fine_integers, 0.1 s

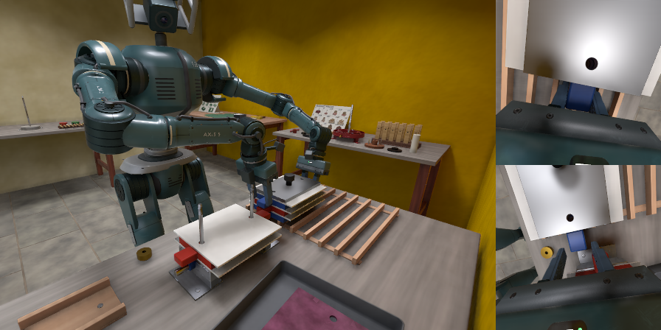R 459 5 97, 1 26 -97, 100 -10 -1, 48. L 485 258 39, -3 -26 -96, -99 11 0, 32. Base. Camera 828 -519 406, -59 74 -31, 78 63 2
45857,476,9660,-21843,-19757,-2741,4789,48513,25767,3924,19576,-21810,2655,3200,0,0,0

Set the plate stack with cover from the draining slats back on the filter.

46023,1538,6488,-21854,-19667,-2625,4789,48597,25733,3725,19670,-21739,2678,33,1,-1,0
